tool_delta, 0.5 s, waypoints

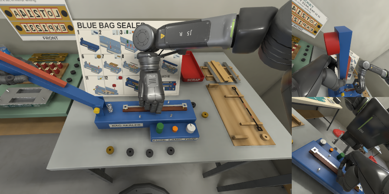R 35 368 256, -2 100 0, 13 0 -99, 0, tips 18 38 106, 19 52 108, 7 44 68, -10 41 60, -22 41 54. L -291 204 246, 98 17 4, 4 0 -100, 16, tips 15 -25 124, 15 -66 126, 6 -45 62, -10 -43 55, -22 -41 51. Base. Head -4 40. Camera 447, 1 77 64, 100 -1 0

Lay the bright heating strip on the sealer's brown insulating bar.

R500500507500501500500t500503498i500497497m500500500r500500500l500500500 L500500500500500500485t503485496i502516496m500500500r500500500l500500500 B500500500
